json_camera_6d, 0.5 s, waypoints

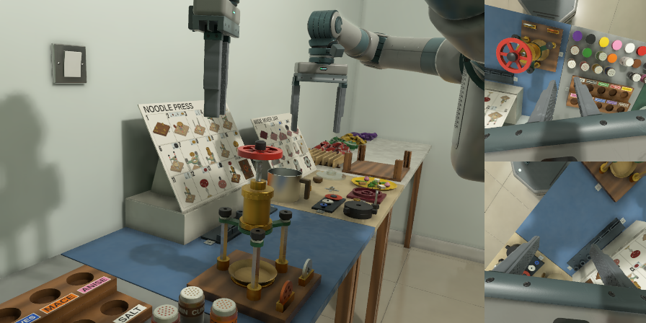R 194 -91 1061, -5 97 22, -99 -3 -10, 104. L -45 -87 662, -5 97 23, -17 21 -96, 36. Base. Camera 449, 5 -97 -22
{"right": {"position": [0.194, -0.091, 1.061], "rotation": [0.092, 0.222, -0.971, -0.995, -0.028, -0.100], "gripper": 0.104}, "left": {"position": [-0.045, -0.087, 0.662], "rotation": [0.985, 0.088, -0.149, -0.165, 0.214, -0.963], "gripper": 0.036}, "base": [0.000, 0.000, 0.000]}

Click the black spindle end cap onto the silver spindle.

{"done": true}
